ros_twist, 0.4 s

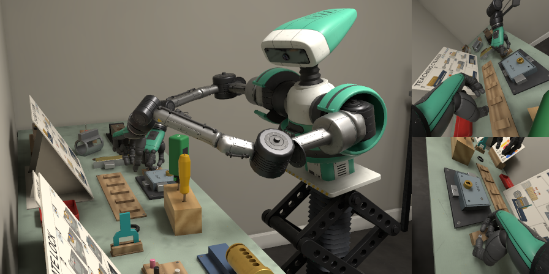R 484 -295 13, -5 -5 -100, 72 69 -7, 8, tips 17 31 106, 18 63 108, 6 43 74, -10 40 66, -21 39 60. L 626 -27 135, 9 -13 -99, -13 98 -14, 29, tips 15 -24 125, 23 -68 125, 6 -69 125, -10 -40 66, -21 -39 60. Base. Camera 922 1314 577, -35 -90 -26, -93 37 -1

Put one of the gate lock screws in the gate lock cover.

right_twist: {linear: {x: -0.001, y: 0.000, z: 0.004}, angular: {x: 0.00, y: 0.00, z: 0.00}}
right_gripper: {position: 0.003}
right_thumb: {thumb_x: 0.000, thumb_y: 0.012, thumb_z: 0.000}
right_index: {index_x: 0.003, index_y: -0.012, index_z: 0.002}
right_middle: {middle_x: 0.000, middle_y: 0.000, middle_z: 0.000}
right_ring: {ring_x: 0.000, ring_y: 0.000, ring_z: 0.000}
right_little: {little_x: 0.000, little_y: 0.000, little_z: 0.000}
left_twist: {linear: {x: 0.000, y: 0.000, z: 0.000}, angular: {x: 0.00, y: 0.00, z: 0.00}}
left_gripper: {position: 0.029}
left_thumb: {thumb_x: 0.000, thumb_y: 0.000, thumb_z: 0.000}
left_index: {index_x: 0.000, index_y: 0.000, index_z: 0.000}
left_middle: {middle_x: 0.000, middle_y: 0.000, middle_z: 0.000}
left_ring: {ring_x: 0.000, ring_y: 0.000, ring_z: 0.000}
left_little: {little_x: 0.000, little_y: 0.000, little_z: 0.000}
cmd_vel: {linear: {x: 0.000, y: 0.000}, angular: {z: 0.000}}
